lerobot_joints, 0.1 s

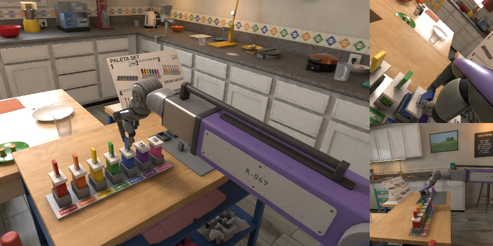R joints -7 96 86 -5 -59 7, 724 80 136, 1 0 -100, 100 1 1, 1, tips 15 31 122, 16 63 122, 7 32 70, -8 29 64, -17 31 57. Torso joints 636. Base. Camera 39 409 589, 68 -57 -46, -62 -78 4
{"j1.pos": -6.5, "j2.pos": 96.0, "j3.pos": 86.5, "j4.pos": -4.5, "j5.pos": -58.6, "j6.pos": 7.1, "grip.pos": 2, "thumb_x.pos": 14.8, "thumb_y.pos": 31.3, "thumb_z.pos": 121.8, "index_x.pos": 15.6, "index_y.pos": 63.2, "index_z.pos": 122.4, "middle_x.pos": 7.1, "middle_y.pos": 32.3, "middle_z.pos": 69.7, "ring_x.pos": -7.7, "ring_y.pos": 28.6, "ring_z.pos": 64.2, "little_x.pos": -16.9, "little_y.pos": 31.2, "little_z.pos": 56.6, "t1.pos": 636.5, "forward.pos": 0.0, "left.pos": 0.0, "turn_left.pos": 0.0}

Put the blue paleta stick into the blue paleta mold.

{"j1.pos": -6.5, "j2.pos": 96.0, "j3.pos": 86.5, "j4.pos": -4.6, "j5.pos": -58.7, "j6.pos": 7.1, "grip.pos": 0, "thumb_x.pos": 15.9, "thumb_y.pos": 35.3, "thumb_z.pos": 120.8, "index_x.pos": 16.6, "index_y.pos": 60.2, "index_z.pos": 121.4, "middle_x.pos": 7.0, "middle_y.pos": 31.7, "middle_z.pos": 70.4, "ring_x.pos": -7.9, "ring_y.pos": 28.7, "ring_z.pos": 62.7, "little_x.pos": -16.4, "little_y.pos": 31.3, "little_z.pos": 57.4, "t1.pos": 636.5, "forward.pos": 0.0, "left.pos": 0.1, "turn_left.pos": 0.0}
